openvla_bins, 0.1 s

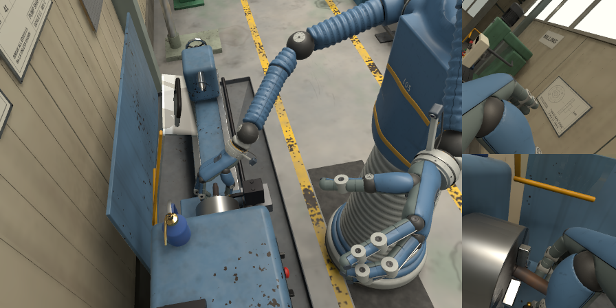R -57 188 1451, 7 85 52, -99 11 -4, 43, tips 26 40 198, 37 109 199, 7 110 200, -22 110 194. L 212 128 695, -96 22 19, -2 -70 71, 154, tips 26 17 196, 37 -167 199, 7 -168 200, -22 -169 194. Camera 1316, -11 -63 -76

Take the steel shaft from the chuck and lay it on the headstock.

128 128 128 128 128 128 72 128 128 128 128 128 128 128 128 128 128 128 128 128 128 128 128 128 128 255 128 128 128 128 128 128 128 128 128 128 128 128
